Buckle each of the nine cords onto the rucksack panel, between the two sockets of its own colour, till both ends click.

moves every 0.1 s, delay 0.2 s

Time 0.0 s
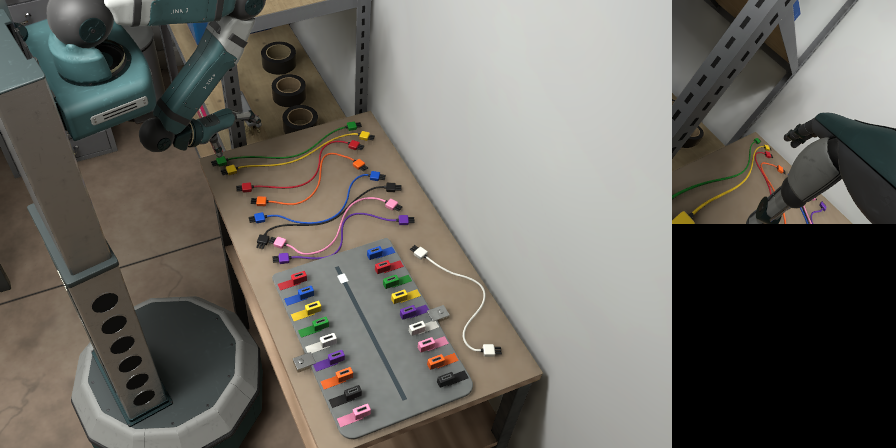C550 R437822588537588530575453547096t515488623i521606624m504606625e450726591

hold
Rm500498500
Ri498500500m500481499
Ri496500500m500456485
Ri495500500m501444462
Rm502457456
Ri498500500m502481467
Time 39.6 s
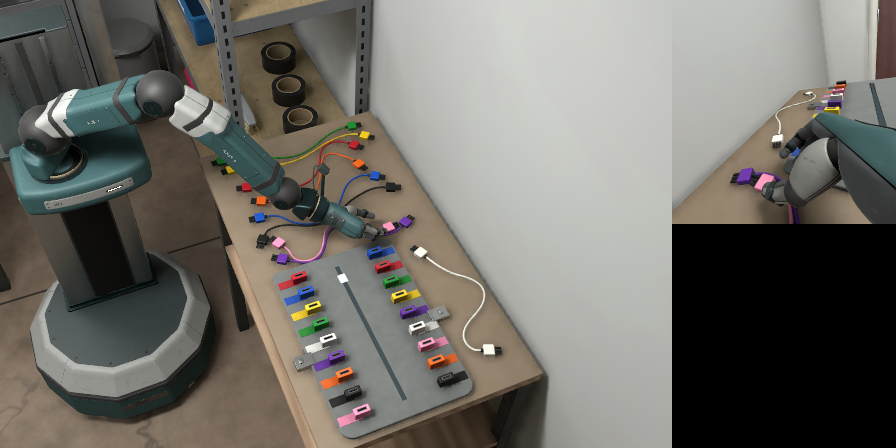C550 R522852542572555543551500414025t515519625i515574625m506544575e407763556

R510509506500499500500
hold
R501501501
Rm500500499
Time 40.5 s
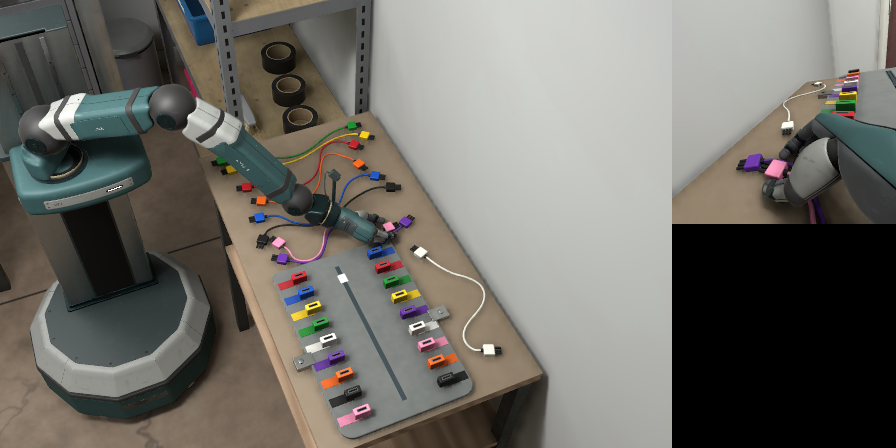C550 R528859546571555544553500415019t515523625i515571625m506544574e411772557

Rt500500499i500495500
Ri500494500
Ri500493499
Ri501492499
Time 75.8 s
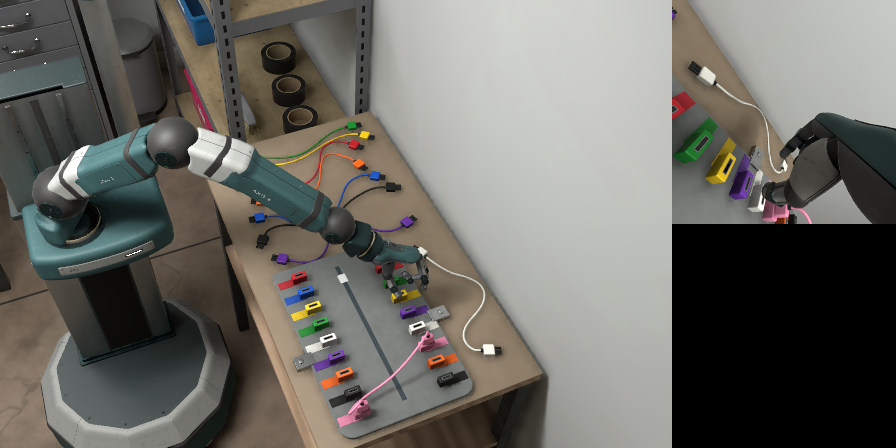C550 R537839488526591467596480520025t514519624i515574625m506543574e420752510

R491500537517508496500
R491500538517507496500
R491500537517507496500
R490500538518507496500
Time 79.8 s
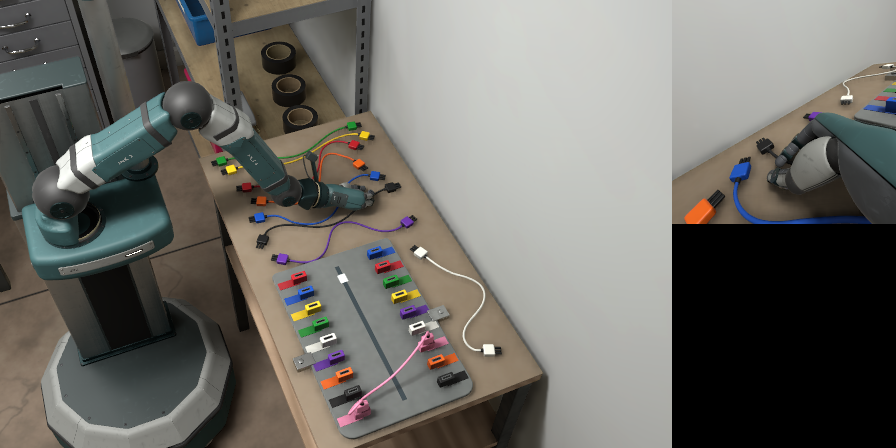C550 R516859575546554570583500445000t516536625i516558625m506544574e423758541

R504500487500502500500
R503500489500502500500t498501499
R502500491
R502499492500501500500
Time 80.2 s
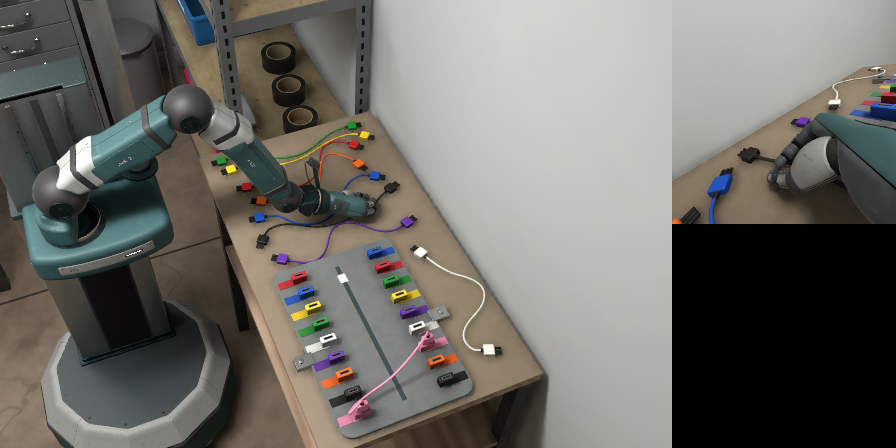C550 R518859569549554568581500442000t516536625i516557625m506544574e423757538

R501495495
R500489499t499493500i499506500
R504485503t500483500i499517500
R510484505t501484500
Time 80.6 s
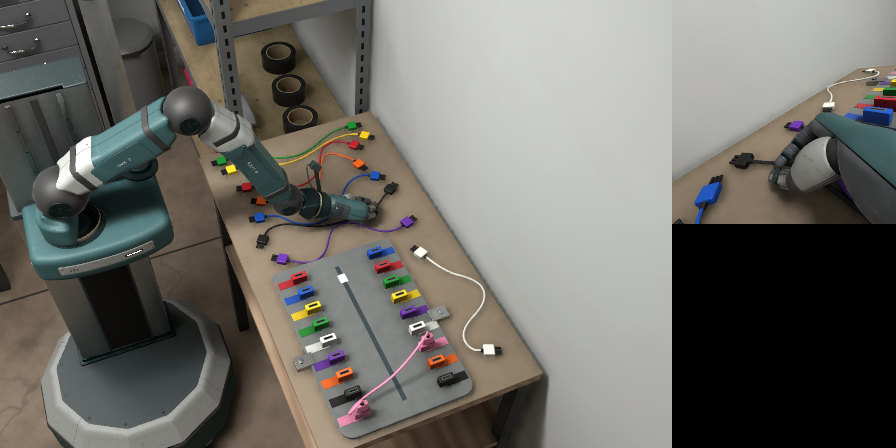C550 R518858566550554567580500440000t514537624i516557625m506544574e423757537

R513489505
R511494505t501495500
R507497503
hold
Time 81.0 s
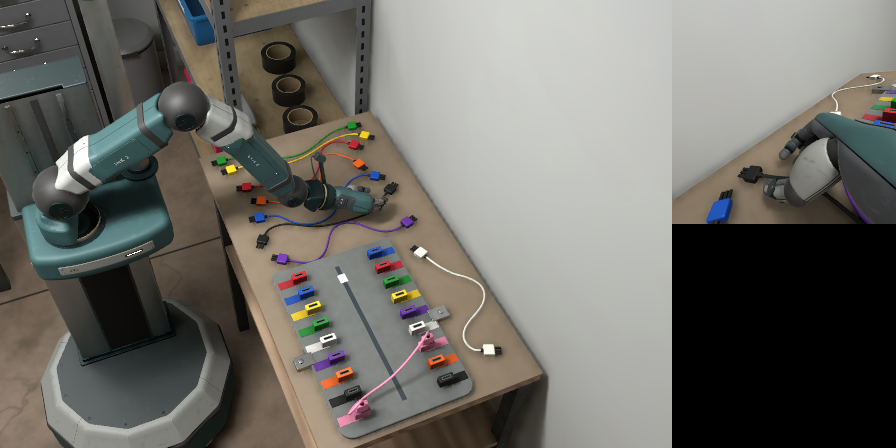C550 R522852567550554568580500441022t515521624i515573625m506544574e422754537

hold
hold
R504505505500499500500
R509510511
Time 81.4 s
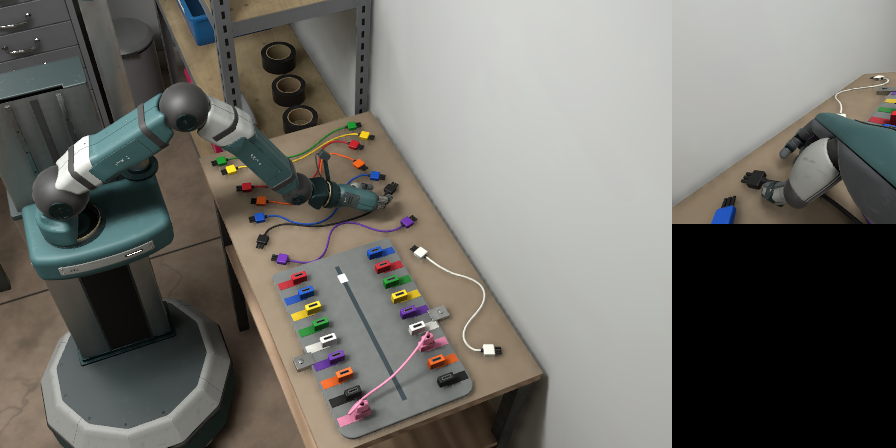C550 R524852568550554568581500441025t515519624i515574625m506544574e422755537

R513513517500498499500
R514514519500498499500
R512512516500498500500
R508509511
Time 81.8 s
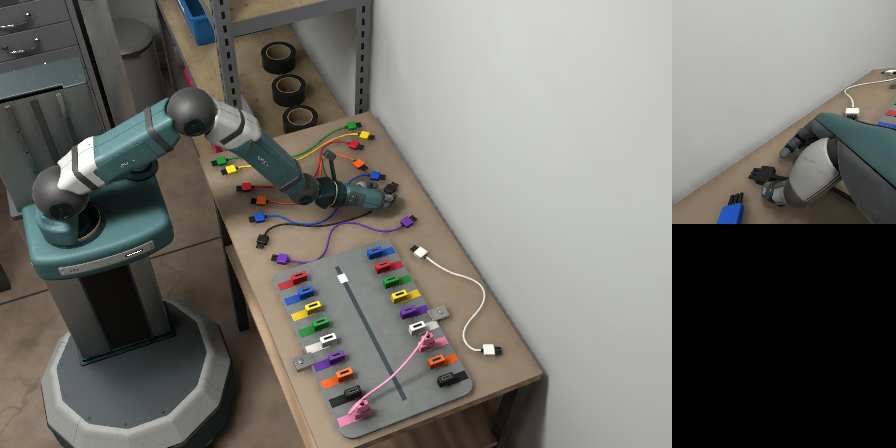C550 R528856574548554569582500443025t515519624i515574625m506544574e425760539

R504504505
R501501502
R500501500500500500500
Rt500505500i500495500
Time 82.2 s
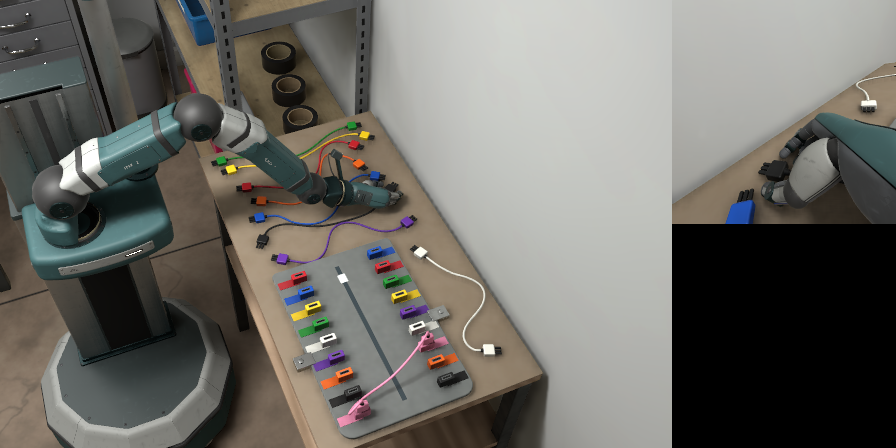C550 R531859578547554570583500444025t516519624i515574625m506544574e427766542

hold
hold
Rt499504500i500495500
Rt499504500i500495500
Ri499495500
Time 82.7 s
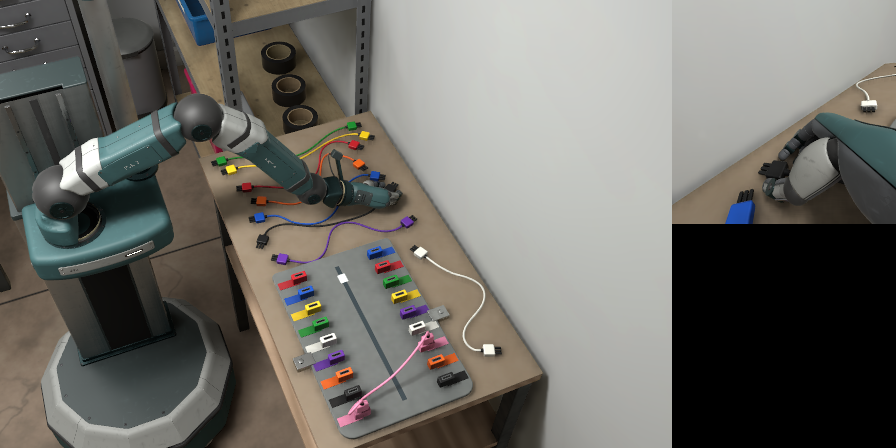C550 R531859577547554570583500444019t516524624i516570626m506543574e427766542

Rt499504500i500494500
Rt499504500i500494500
Rt499504500i500493499
Rt500506498i501491497
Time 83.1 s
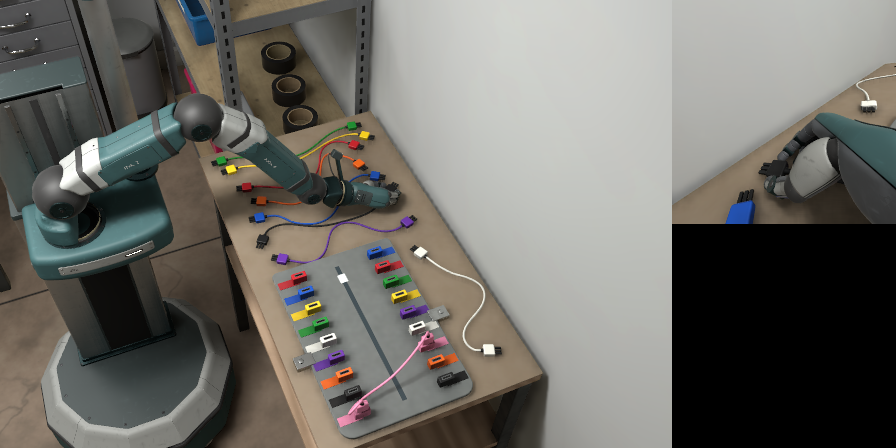C550 R531859577547554570583500444013t516527624i515566626m506543574e427766542

Rt501519494i503480493m500500497
Rt502530488i505470487
Rt503533486i506469485m500500497
Rt502533486i505468485m500500497
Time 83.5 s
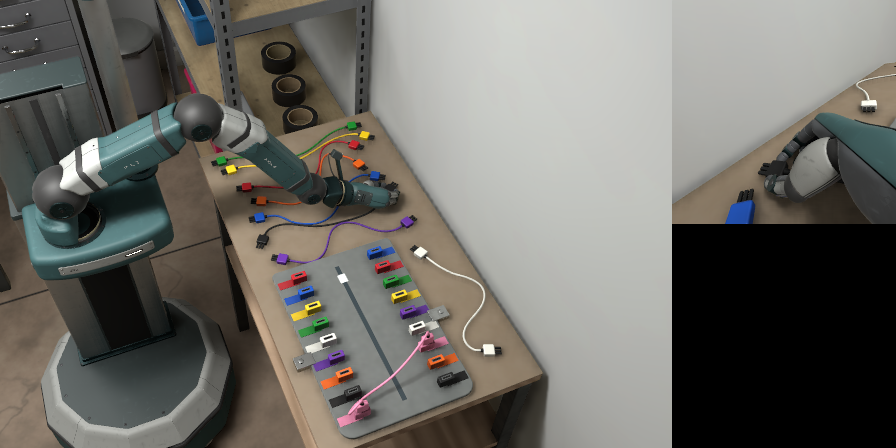C550 R531859577547554570583500444011t516528624i516563625m506544573e427766542

R500500500m500500497
Rm500500497
Rt502529489i505471487m500500497
R499499500t502526491i504474489m500500497
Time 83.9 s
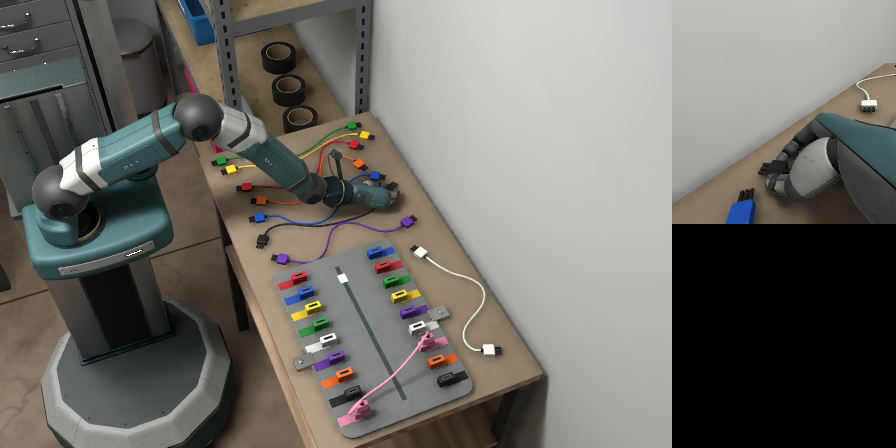C550 R531859578547554570583500444010t516529624i516563625m506544569e427766542

R496490498t501519494i503480493m500500497
R492480496t501515496i503484495m500500497
R489467493499500500500i503485495m500500497
R485459492m500501498
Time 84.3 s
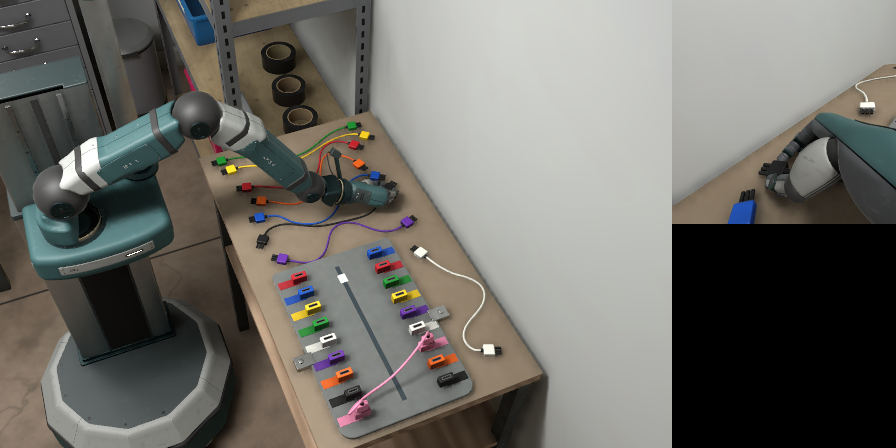C550 R530856577547554570583500444010t516528624i515563625m506544566e426764541

R482454490499500501500t501518495i502483495
R479452489499500501500m500501499
R477452487498501501500t502521493i503480493
R476453485t502524492i504476491
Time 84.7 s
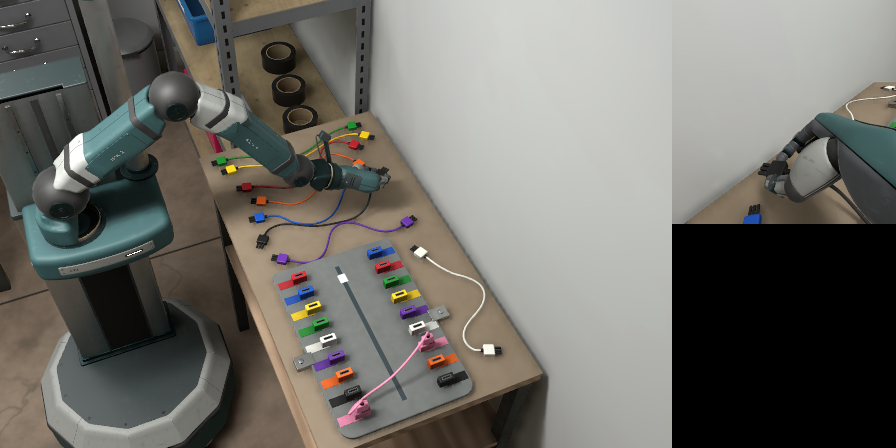C550 R523839573547555569583500444011t516528624i516564626m506545563e418749538

R474454484499501502500t503527490i505473489
R473455484498501502500t503530488i505470486
R472456483498501501500t503532486i506468484
R472457483499501501500i506468485
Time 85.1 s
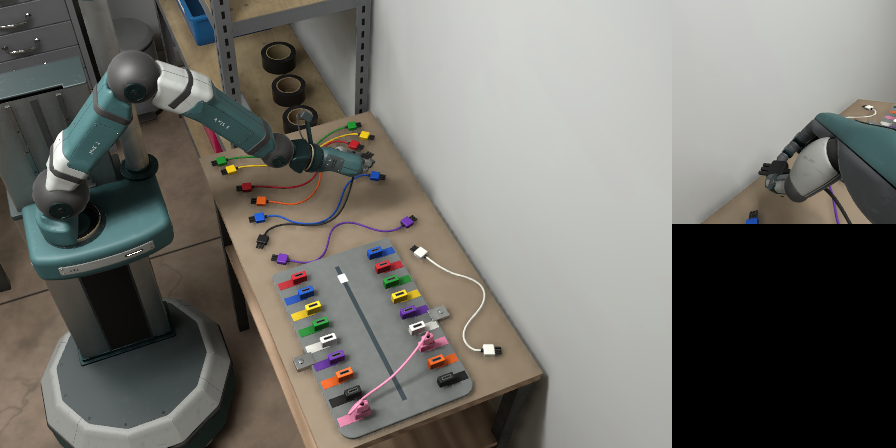C550 R512819566547558567582500442011t516529624i515564626m506545562e402733533

R472457482499502501500
R472457482498502502500
R472456483
R472456483498502501500
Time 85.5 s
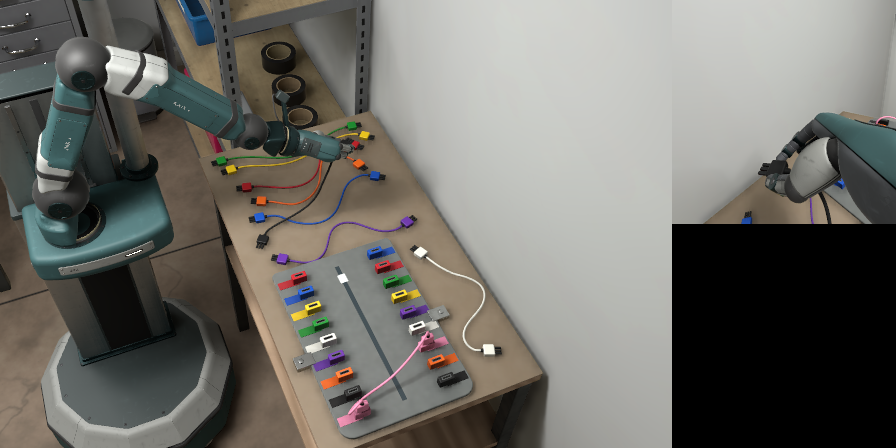C550 R500800558548560564580500440010t515529624i516563626m506545562e382721528

R473456482498502501500
R473457482498502502500
R473456483499502502500
R475454483499502501500
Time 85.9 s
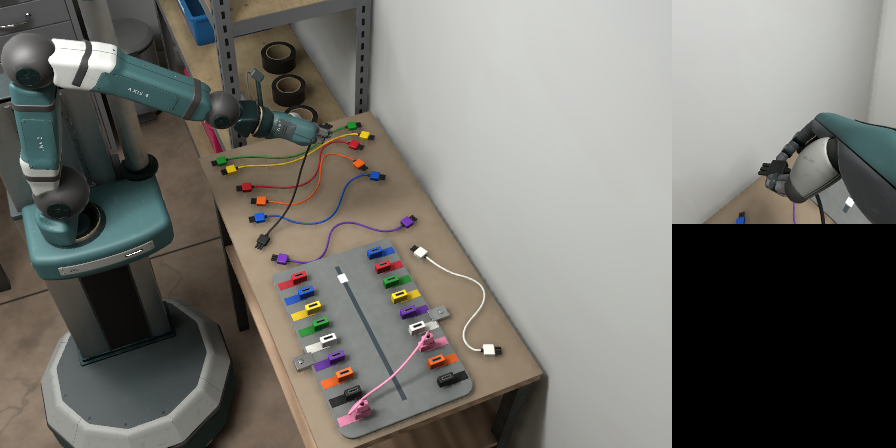C550 R488782551549562561579500438010t515529624i516563626m506545562e361716524

R483452486499502501500
R494453489499502501500
R517462493t504529488i504471487
R538472496500501500500t503522493i503478492
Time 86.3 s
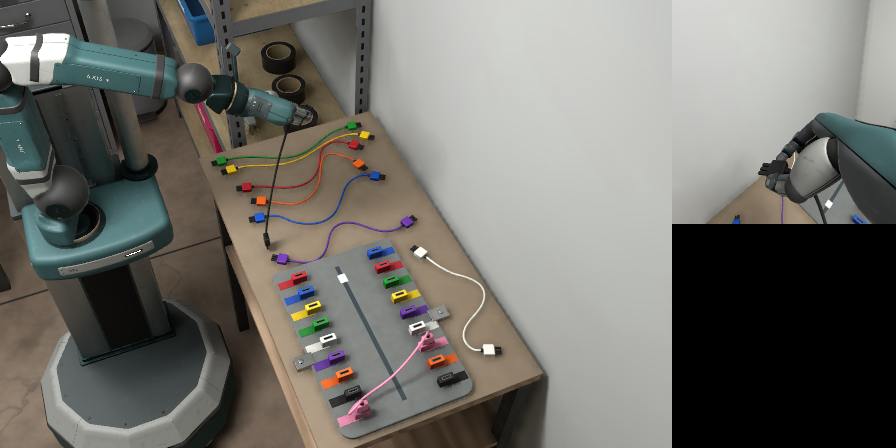C550 R479761544550564559576500435010t515529624i516563626m506545562e344716522

R550481497500501500500t503517495i502483494m500500499
R550485497500501500500t503520494i502480493
R544488497t503524492i502477491
R538491497500501499500t503527490i503474489m500500501
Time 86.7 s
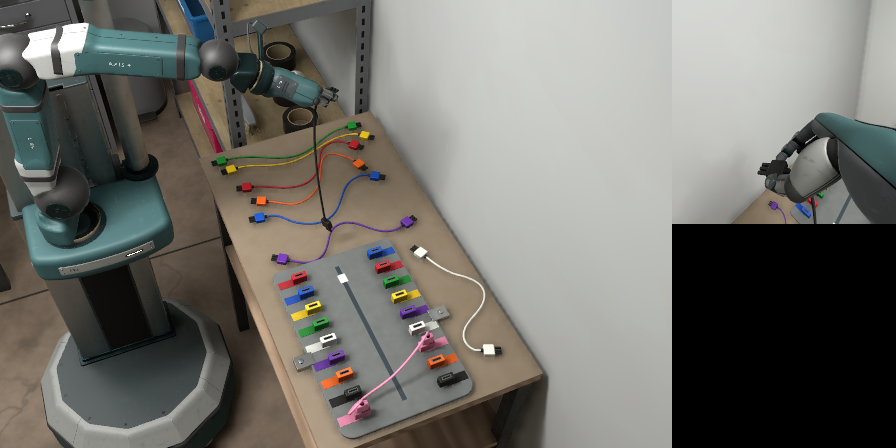C550 R495750542550565557575500434011t516528624i517563626m506545562e354715523

R529493497t504530488i505471487
R520495498501501499500t504533486i506468485
R510497499
Rt503526490i505475489
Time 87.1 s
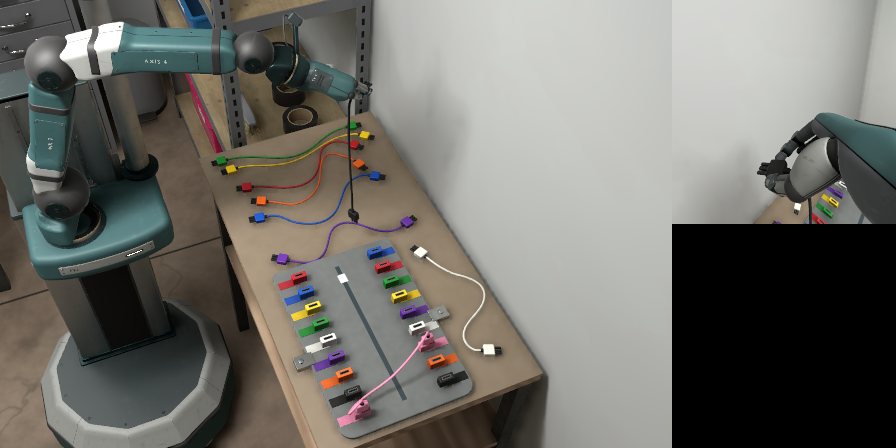C550 R510746541551565557574500433010t516529624i516563626m506545562e371717524

Rt502519494i503482493m500501499
Rt501515496i502485495
hold
Rm500499500
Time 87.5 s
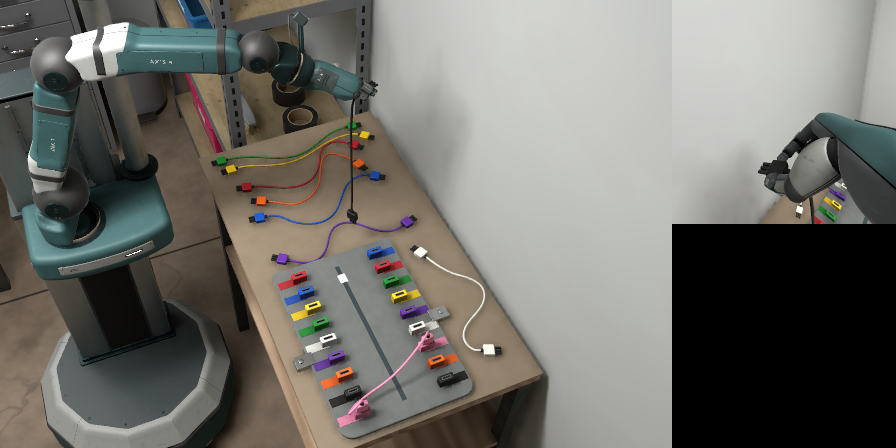C550 R512746541551564557574500433011t517529624i515564625m507545562e373718524

hold
B502500500
B509500500
B521500500
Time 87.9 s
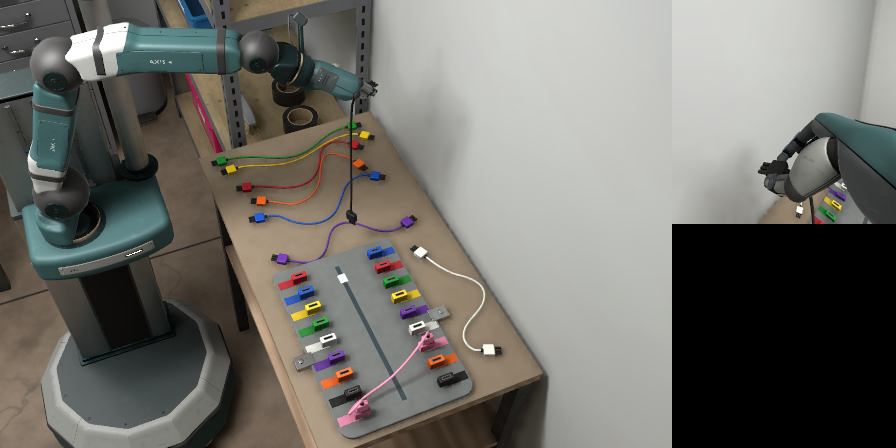C550 R512746541552564557574500433011t517528624i515564625m507545562e373718524

B535500501
B546500501
B555500501
B560500501
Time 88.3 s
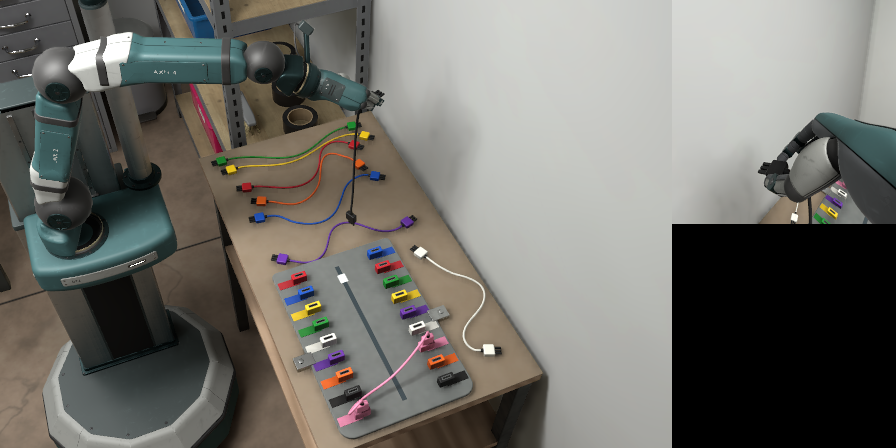C550 R515746531552564557574500433011t517528624i515564625m507545562e376718516

B563500501
B561500501
B558500501
B552500501
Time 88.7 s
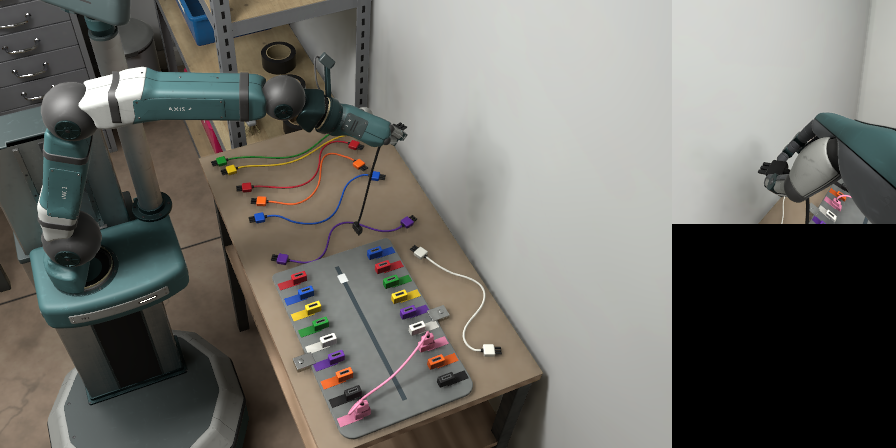C550 R525746507551564557574500433011t517528624i515564625m507545562e386718493

B542500501
B530500500
B517500500
hold
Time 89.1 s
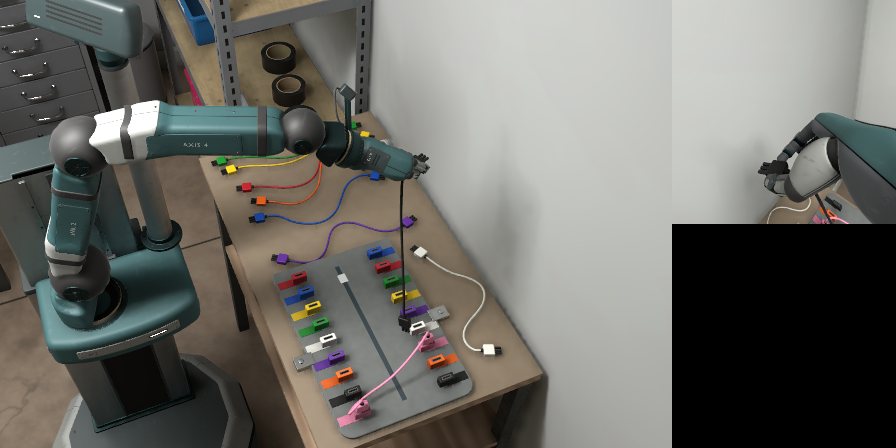C550 R533746488551564557574500433011t517528624i515564625m507545562e394718472

Rt500516495m500500501
hold
hold
hold
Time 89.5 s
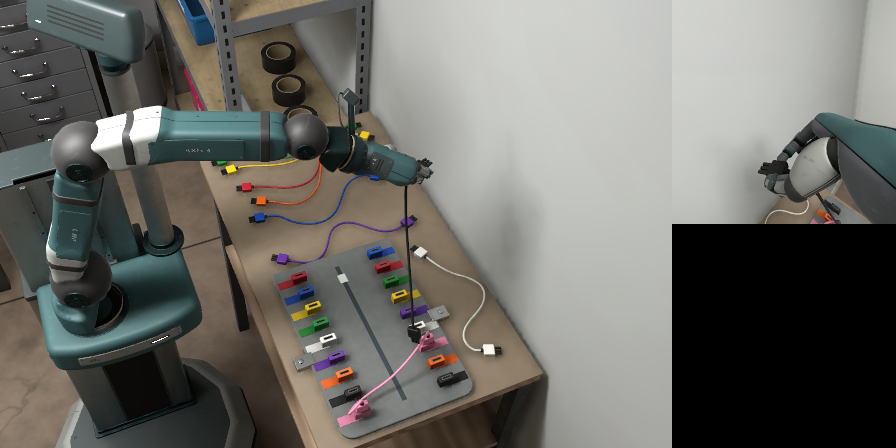C550 R534746486551564557574500433011t516529624i515564625m507545562e396718468

hold
hold
hold
hold
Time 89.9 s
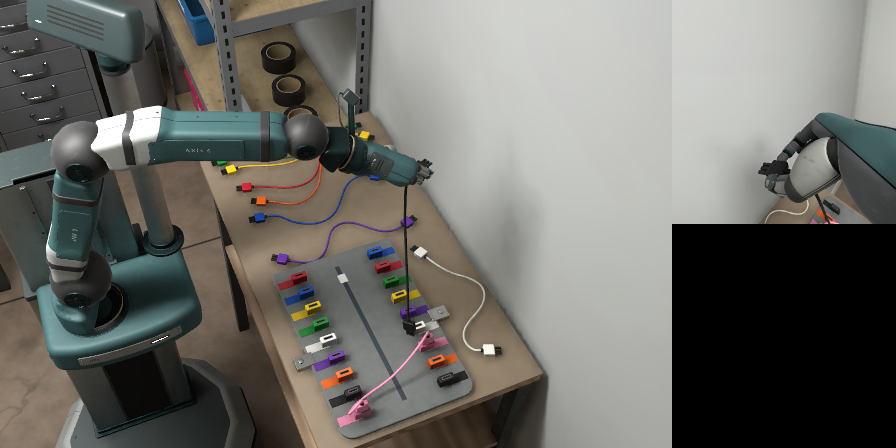C550 R534746486551564557574500433011t516529624i515564625m507545563e396718468

hold
hold
hold
hold
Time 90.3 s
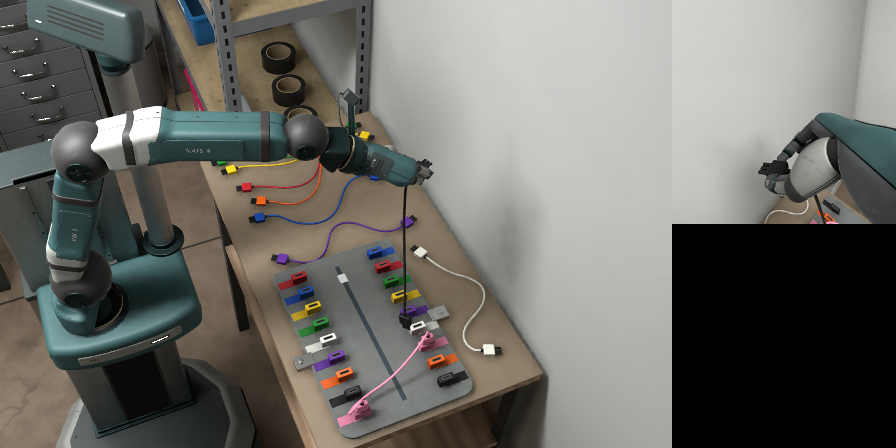C550 R534746486551564557574500433011t516529624i515564625m507545563e396718468

hold
hold
hold
hold
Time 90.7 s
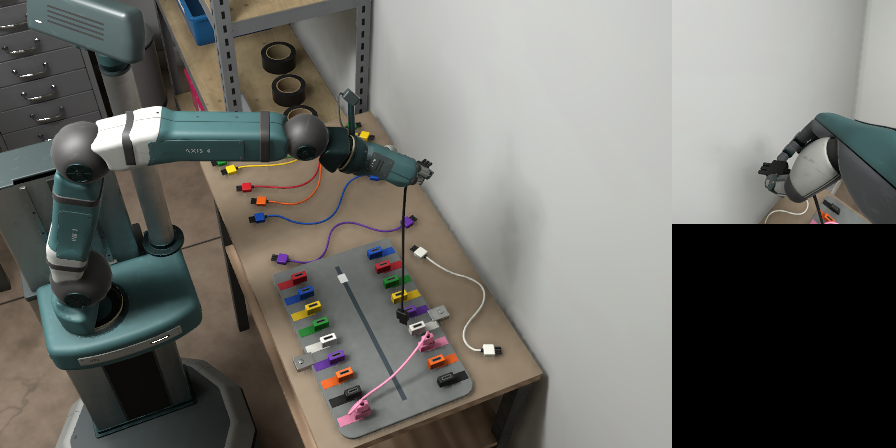C550 R534746486551564557574500433011t516529624i515564625m507545563e396718468

hold
hold
hold
hold
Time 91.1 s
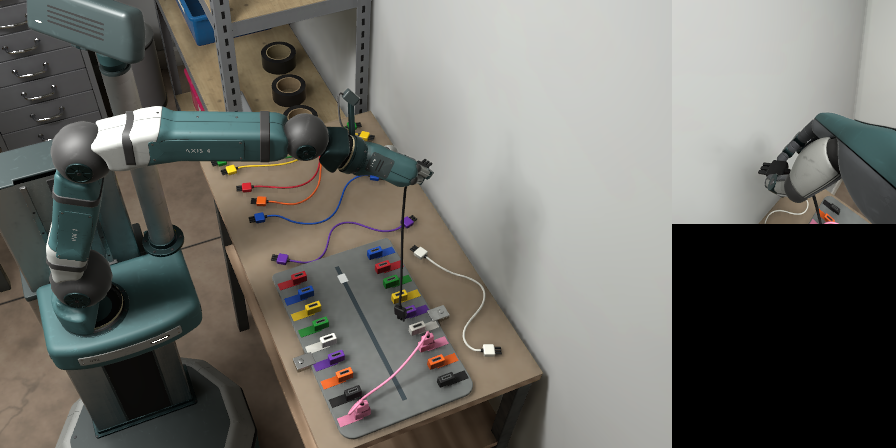C550 R534746486551564557574500433011t516529624i515564625m507545563e396718468

R499515500
R499531499
R500537499
R500536499
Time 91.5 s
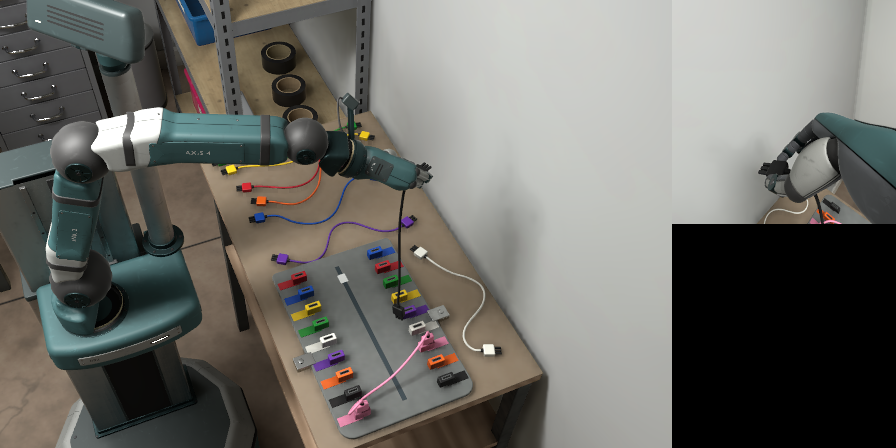C550 R534750486551564557574500433011t516529624i515564625m507545563e396718468

R499532499
R497527498
R490518494499500501500
R481510490499501501500
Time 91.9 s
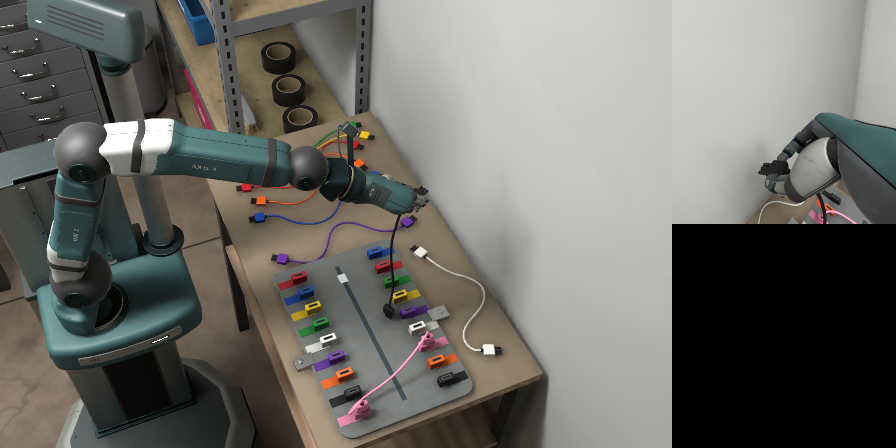C550 R534765485551564557574500433011t516529624i515564625m507545563e397718468

R469507484499502501500
R461509480498503502500
R456511477498503502500t500517495i503482495
R454512476497503503500t501520493i504479493
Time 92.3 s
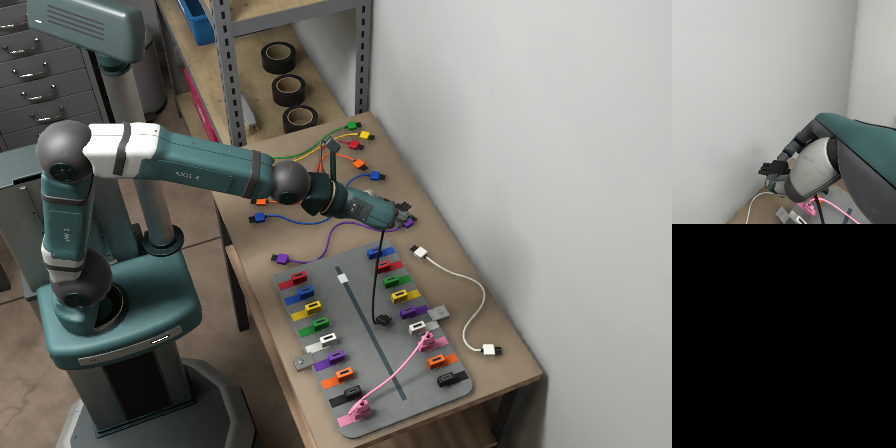C550 R524770480552565555573500431011t516529624i515564625m507545563e390717467

R454514475495502504500t501523492i504476491
R456517475493501506500t502527490i504473489
R461520476490499509500t503529489i505470487
R466522477488496511500t504532486i504467484
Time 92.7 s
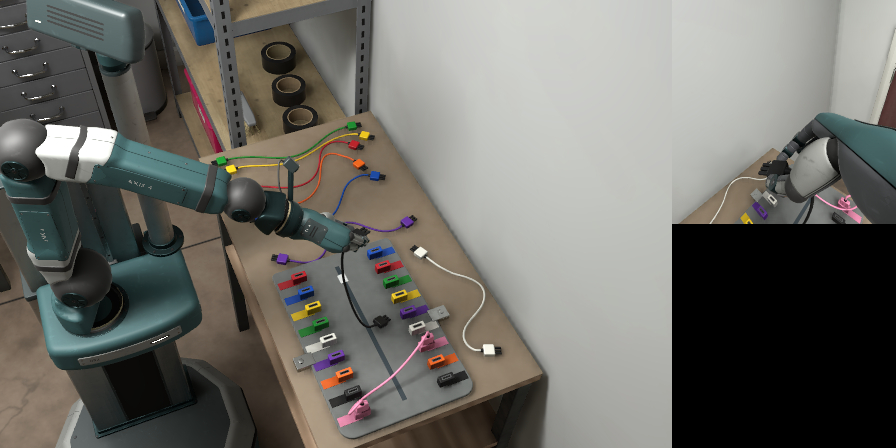C550 R504776470551571549570499429010t515529624i515564626m507545563e373715466

R474523481487494512500t508531487
R481523485487492512500t510531487
R487523488487490510500i504468485
R490524492487488509500t509529488i504471487
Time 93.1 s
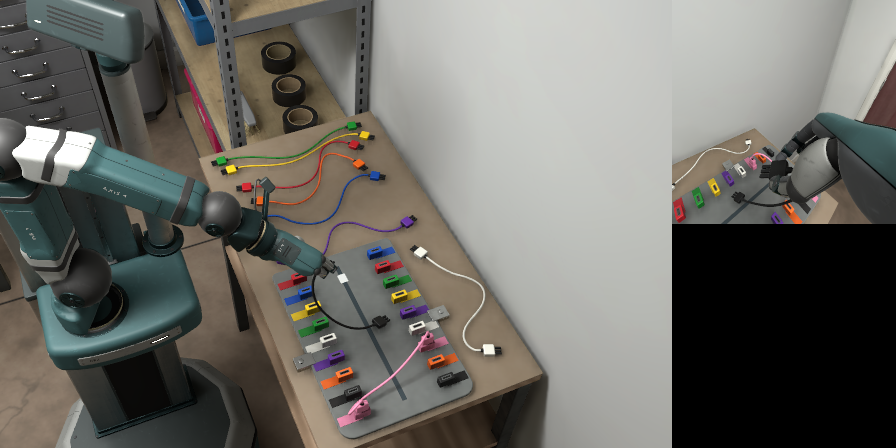C550 R490786461536585539575498434010t511530624i517563626m507545563e364716467

R492525495488487508500t507527490i503474489
R495525498488487507500t505520493i503481493m500501499
R498525500489486505500t502515495i500485495
R499525502489486504500i495484494
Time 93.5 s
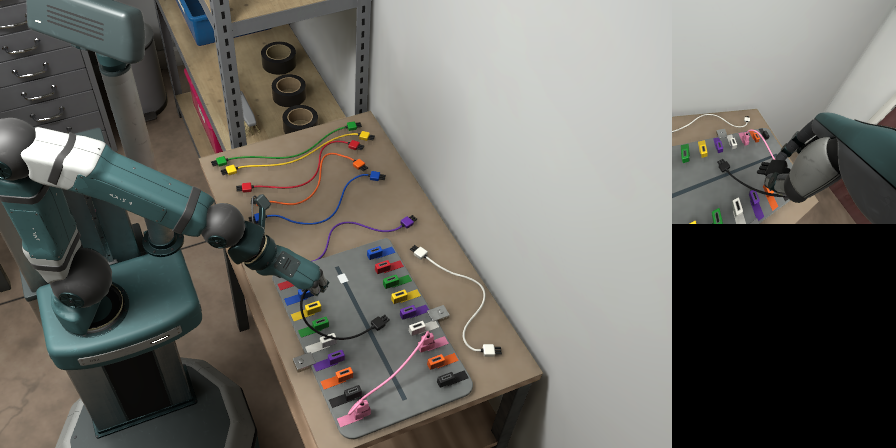C550 R485798458519595527586497449010t516529624i521563626m507545563e367716467

R499525504489485504500t503515496i499484495
R499524504489485504500
R500524504489485503500
R500524504490485503500
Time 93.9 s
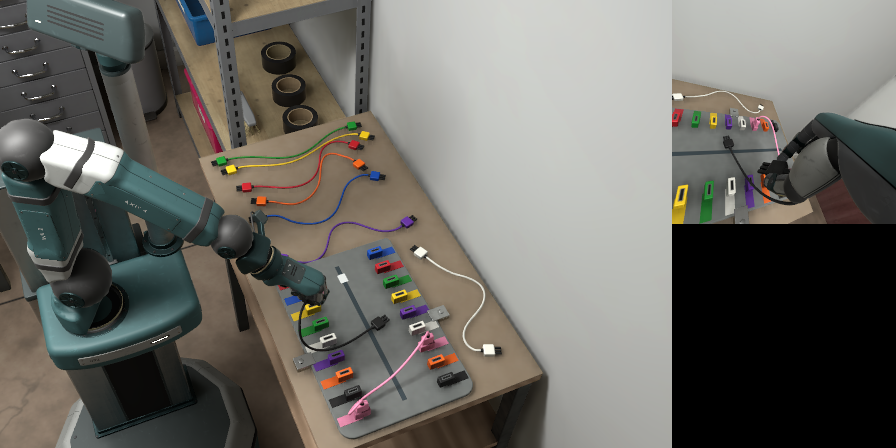C550 R484809458508599513595496470012t518528624i515564626m507546562e374715466

R502524501489485502500
R504523498489486502500
R507521495489486501500
R510519491488486500500
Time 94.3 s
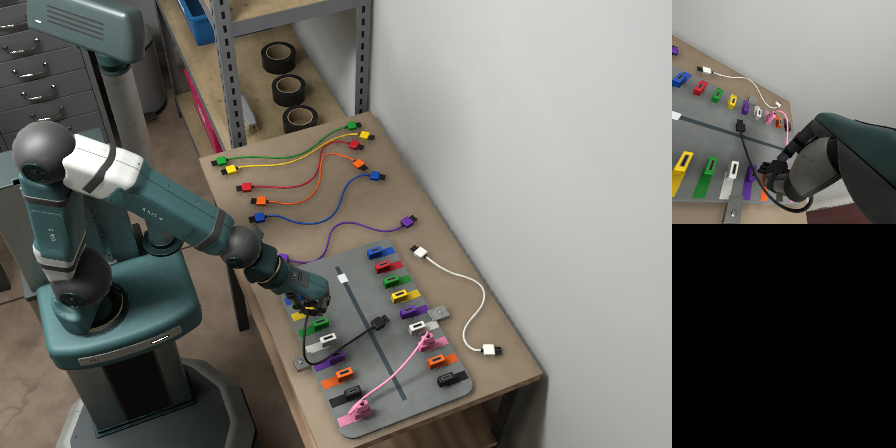C550 R485819458503600498600497492011t518529624i515564626m507546562e382716466

R514516485487487499500t500517495i503483494m500499501
R517514481487487498500
R520512477486488497500t500520493i504480492
R522512475485488497500t500524492i504477491
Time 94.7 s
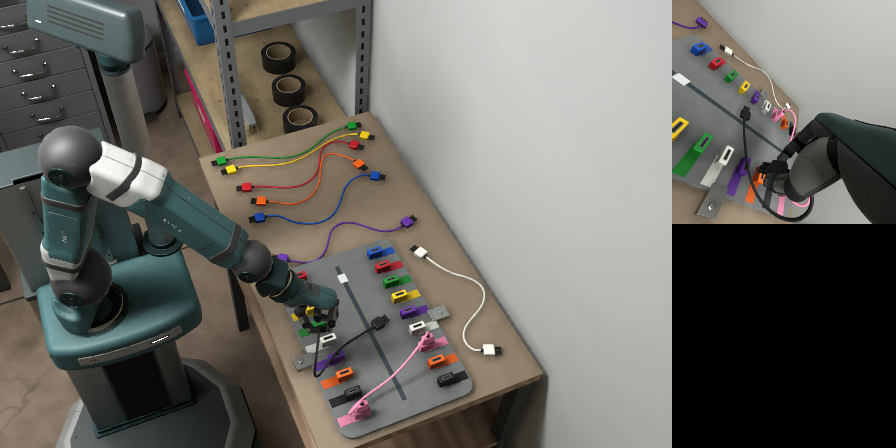C550 R490827453505598480599498513011t518529624i515564626m507545562e392717464

R522512474485489497500t501527490i504474489
R521514475486489497500t502530488i505471487
R518519478487491498500t503533486i503468485
R515524482489493498500t507532487
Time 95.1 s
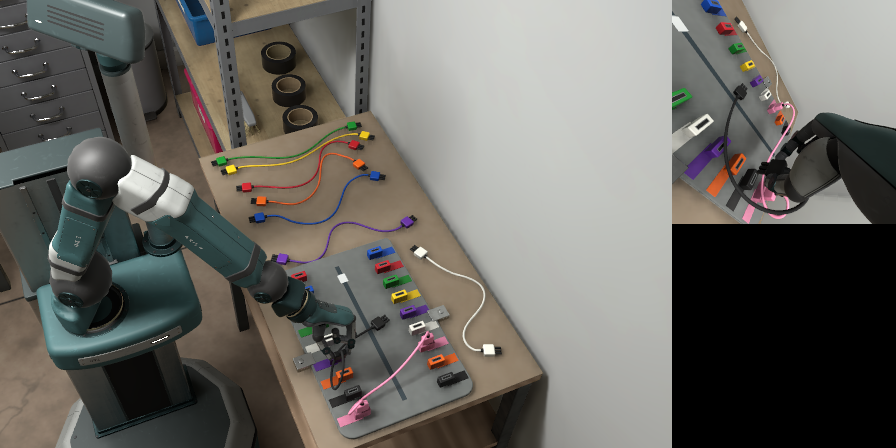C550 R499832442514591461595499531010t515529624i522563626m507545563e403721461

R508523489494496499500
R502519496t507529488i504471488
R500510500t505523492i503478492m500501499
R499503500t503516495i501485495
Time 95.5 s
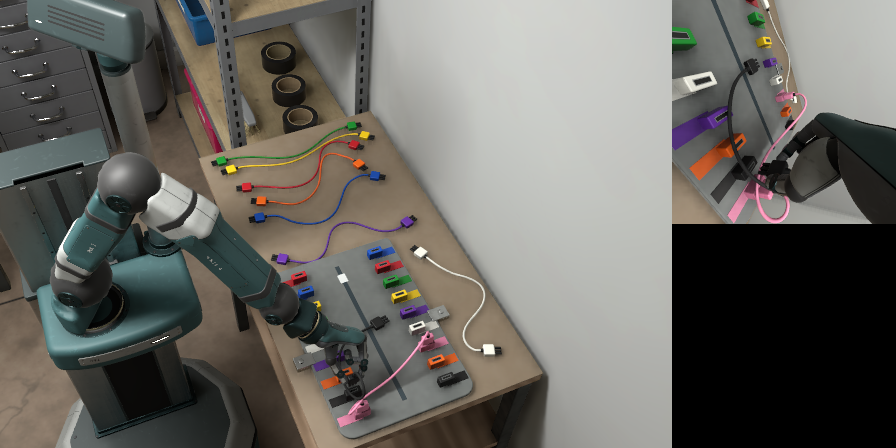C550 R505842435519585452592502539010t516529624i516563625m507545563e414726458

Rt502515495
Rt500515495
Rm500499501
R500500500499499499500
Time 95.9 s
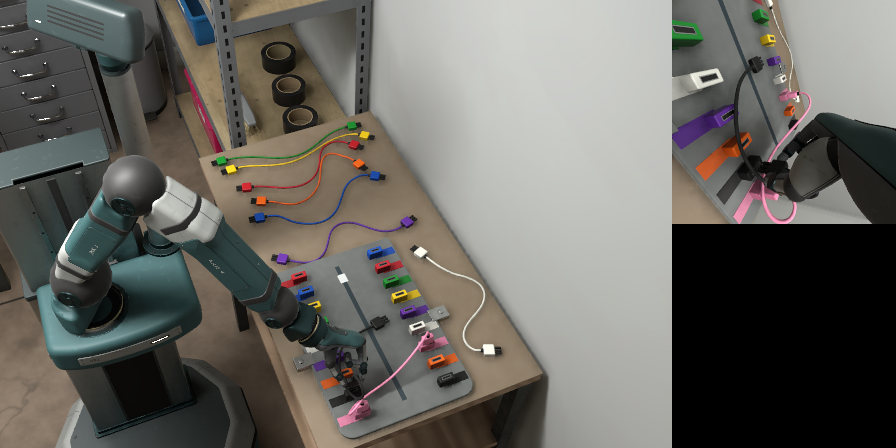C550 R505843435519585452592502539011t518529624i515564626m507546562e416727457

R500500501498498499500
R499501501497497499500
R499501500497497499500
R499501500497497499500
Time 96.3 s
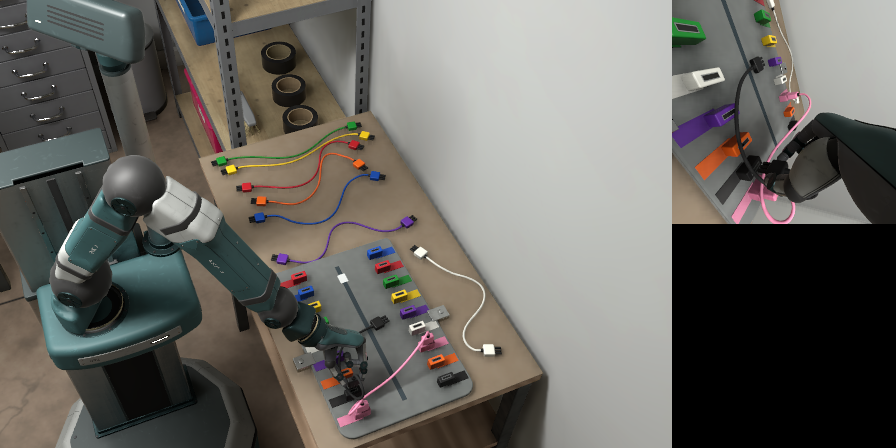C550 R505843435521584450591502541011t518529624i515564626m507545563e416727457

R499501501497497500500
R499501501497497500500
R499501500497497499500t499515496
R499501500498498499500
